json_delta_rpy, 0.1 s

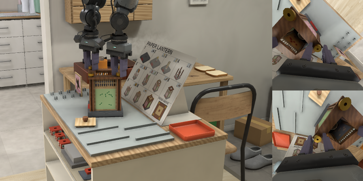R 411 -32 956, 0 0 -100, -41 91 0, 35. L 345 109 955, 0 0 -100, -41 91 0, 35. Base. Camera -182 -1397 1362, 42 85 -31, 90 -44 2

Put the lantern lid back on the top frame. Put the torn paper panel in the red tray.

{"right": {"position": {"x": -0.6, "y": -1.0, "z": 6.3}, "rotation": {"roll": 0.0, "pitch": 0.0, "yaw": 0.3}}, "left": {"position": {"x": 0.0, "y": 0.7, "z": 6.8}, "rotation": {"roll": 0.0, "pitch": 0.0, "yaw": 0.1}}}
